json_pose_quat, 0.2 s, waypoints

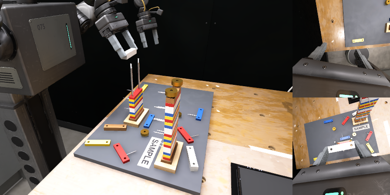R 420 -30 276, 52 -8 -85, -15 -99 0, 79. L 425 348 219, 27 -13 -96, -44 -90 0, 89. Base. Camera 612 -628 436, -19 86 -48, 98 21 -1
{"right": {"position": [0.420, -0.030, 0.276], "rotation": [0.022, 0.959, -0.070, 0.275], "gripper": 0.079}, "left": {"position": [0.425, 0.348, 0.219], "rotation": [0.034, 0.964, -0.221, 0.146], "gripper": 0.089}, "base": [0.000, 0.000, 0.000]}

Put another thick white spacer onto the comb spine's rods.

{"right": {"position": [0.427, -0.034, 0.275], "rotation": [0.023, 0.958, -0.072, 0.275], "gripper": 0.068}}
